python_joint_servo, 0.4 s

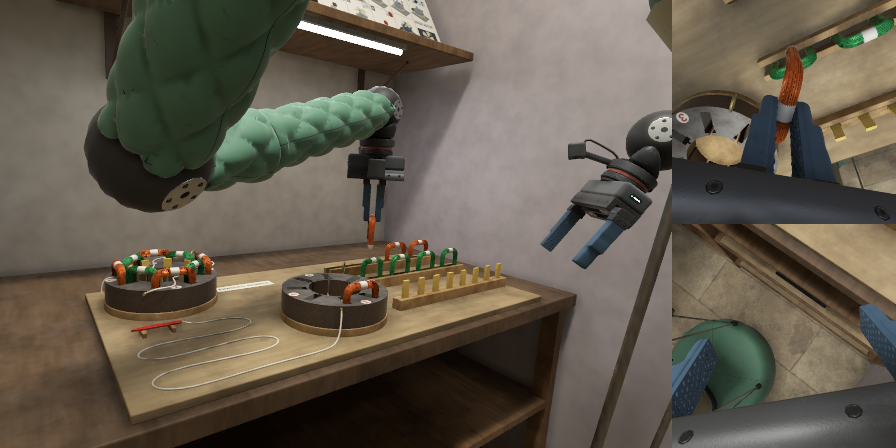R joints -24 22 -3 141 41 -86 -35, 413 -194 994, 27 47 -84, 86 -51 0, 110. L joints 43 20 -58 99 47 -105 34, 712 -13 1007, 0 0 -100, -44 -90 0, 12. Torso joints 930. Base. Camera -12 406 1115, 89 -42 -15, -42 -91 6
right.servo_j([-0.411, 0.392, -0.056, 2.460, 0.712, -1.506, -0.609])
right.gripper.move(0.110)
left.servo_j([0.748, 0.351, -1.004, 1.732, 0.818, -1.830, 0.591])
left.gripper.move(0.012)
torso.move(0.930)
base.move(0.000, 0.000, 0.000)

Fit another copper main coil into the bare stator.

right.servo_j([-0.412, 0.393, -0.055, 2.459, 0.713, -1.505, -0.610])
left.servo_j([0.739, 0.445, -1.057, 1.859, 0.869, -1.815, 0.967])
left.gripper.move(0.000)
